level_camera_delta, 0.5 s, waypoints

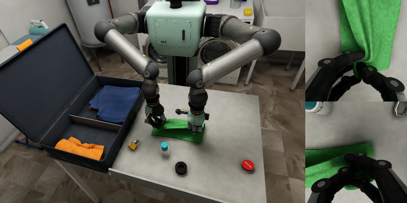R -55 770 616, 5 100 -2, -95 5 31, 0, tips 0 -5 144, 23 -10 141, 0 13 149, -23 -7 141. L 132 774 572, 3 100 7, 38 -7 92, 2, tips 0 9 144, 23 4 144, 0 -11 147, -23 4 143. Base. Camera 853, -7 70 71, 99 10 0

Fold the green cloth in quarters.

R510491538500501501499t500522486i500499499m500477491r500498499 L513489538496503501498t500478487i500507496m500516493r500505497 B500500500
